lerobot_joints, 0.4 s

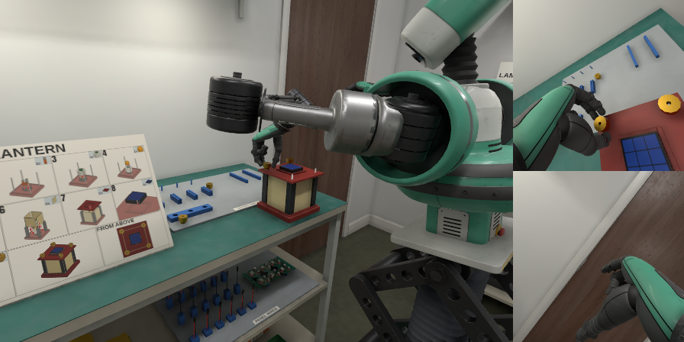R joints 68 96 -48 121 -135 34 -126, 564 -382 330, 65 0 -76, 76 -1 65, 72, tips 16 -12 123, 15 106 123, 6 44 74, -10 40 66, -21 39 59. L joints 107 48 -96 121 59 -86 91, 495 128 160, -1 -2 -100, -96 -28 1, 28, tips 15 -25 124, 24 -68 126, 7 -68 126, -10 -40 65, -22 -39 58. Torso joints 224. Base. Camera -177 728 416, 73 -61 -30, -63 -78 4
{"right_j1.pos": 67.7, "right_j2.pos": 96.2, "right_j3.pos": -48.3, "right_j4.pos": 120.9, "right_j5.pos": -134.6, "right_j6.pos": 33.8, "right_j7.pos": -125.6, "right_grip.pos": 75, "right_thumb_x.pos": 15.6, "right_thumb_y.pos": -12.2, "right_thumb_z.pos": 123.1, "right_index_x.pos": 15.0, "right_index_y.pos": 105.9, "right_index_z.pos": 123.4, "right_middle_x.pos": 5.9, "right_middle_y.pos": 43.5, "right_middle_z.pos": 74.0, "right_ring_x.pos": -9.9, "right_ring_y.pos": 39.7, "right_ring_z.pos": 65.9, "right_little_x.pos": -21.5, "right_little_y.pos": 39.3, "right_little_z.pos": 59.5, "left_j1.pos": 107.1, "left_j2.pos": 48.5, "left_j3.pos": -96.4, "left_j4.pos": 121.5, "left_j5.pos": 58.7, "left_j6.pos": -86.4, "left_j7.pos": 91.3, "left_grip.pos": 29, "left_thumb_x.pos": 15.4, "left_thumb_y.pos": -25.1, "left_thumb_z.pos": 124.5, "left_index_x.pos": 23.7, "left_index_y.pos": -68.4, "left_index_z.pos": 125.5, "left_middle_x.pos": 6.6, "left_middle_y.pos": -67.7, "left_middle_z.pos": 125.5, "left_ring_x.pos": -9.7, "left_ring_y.pos": -40.1, "left_ring_z.pos": 64.8, "left_little_x.pos": -21.6, "left_little_y.pos": -39.3, "left_little_z.pos": 58.4, "t1.pos": 224.1, "forward.pos": 0.0, "left.pos": 0.0, "turn_left.pos": 0.0}

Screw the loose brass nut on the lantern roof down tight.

{"right_j1.pos": 67.9, "right_j2.pos": 96.4, "right_j3.pos": -48.0, "right_j4.pos": 121.2, "right_j5.pos": -134.1, "right_j6.pos": 34.0, "right_j7.pos": -125.8, "right_grip.pos": 75, "right_thumb_x.pos": 15.6, "right_thumb_y.pos": -12.4, "right_thumb_z.pos": 123.1, "right_index_x.pos": 15.0, "right_index_y.pos": 106.0, "right_index_z.pos": 123.4, "right_middle_x.pos": 5.9, "right_middle_y.pos": 43.5, "right_middle_z.pos": 73.9, "right_ring_x.pos": -9.9, "right_ring_y.pos": 39.8, "right_ring_z.pos": 65.8, "right_little_x.pos": -21.3, "right_little_y.pos": 39.4, "right_little_z.pos": 59.4, "left_j1.pos": 107.2, "left_j2.pos": 38.8, "left_j3.pos": -96.0, "left_j4.pos": 114.6, "left_j5.pos": 63.1, "left_j6.pos": -103.3, "left_j7.pos": 114.6, "left_grip.pos": 6, "left_thumb_x.pos": 14.3, "left_thumb_y.pos": -28.2, "left_thumb_z.pos": 124.6, "left_index_x.pos": 23.8, "left_index_y.pos": -58.3, "left_index_z.pos": 125.7, "left_middle_x.pos": 6.7, "left_middle_y.pos": -65.1, "left_middle_z.pos": 125.0, "left_ring_x.pos": -9.7, "left_ring_y.pos": -40.2, "left_ring_z.pos": 66.4, "left_little_x.pos": -20.7, "left_little_y.pos": -38.6, "left_little_z.pos": 59.8, "t1.pos": 222.2, "forward.pos": -0.1, "left.pos": 0.0, "turn_left.pos": 0.0}
